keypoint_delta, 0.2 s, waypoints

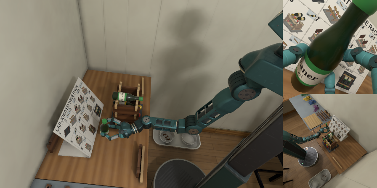R -125 868 576, -97 11 22, 19 -20 96, 50, tips 0 -47 152, 23 13 150, -23 13 149. Base. Camera 1026, 7 71 70, 100 -10 0

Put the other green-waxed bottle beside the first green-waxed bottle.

R505471514503492492485476459t500541485i478475483m516481489 B500500501
